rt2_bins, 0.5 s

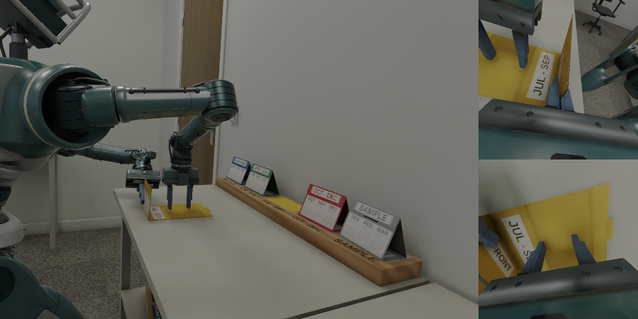R 421 -169 24, 0 1 -100, 86 -51 0, 50. L 352 -79 33, -46 -71 -53, -86 51 7, 1. Base. Camera -307 -921 340, 80 58 -15, 59 -80 7

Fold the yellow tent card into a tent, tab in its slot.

0 139 125 117 127 127 139 138 135 123 139 152 168 141 255 128 128 128
